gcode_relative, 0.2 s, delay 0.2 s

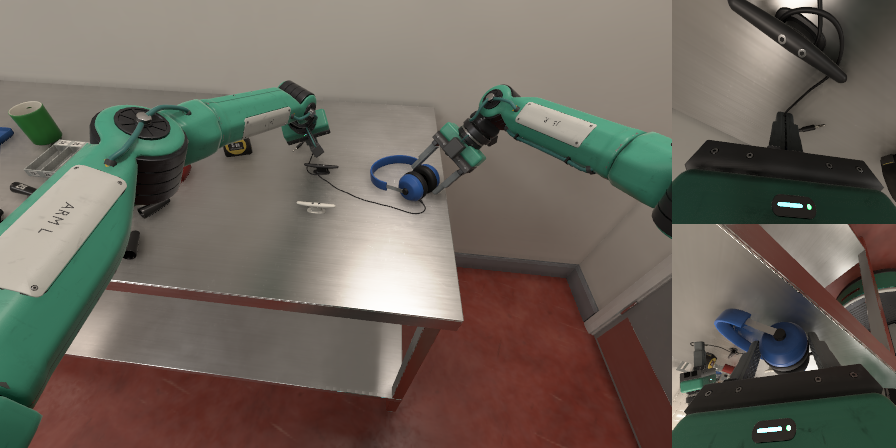R 748 -208 889, -7 58 -81, -74 -57 -34, 69. L 905 75 872, 52 -11 -85, -17 96 -23, 1. Camera 136 0 1401, 67 1 -75, 1 -100 0

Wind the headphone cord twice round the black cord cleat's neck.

T1 G91 G1 X0.0 Y-0.3 Z0.0 A0.0 B0.0 C0.0 S59.5
T2 G91 G1 X-12.9 Y-30.9 Z-0.2 A8.4 B-0.6 C-16.1 S0.0
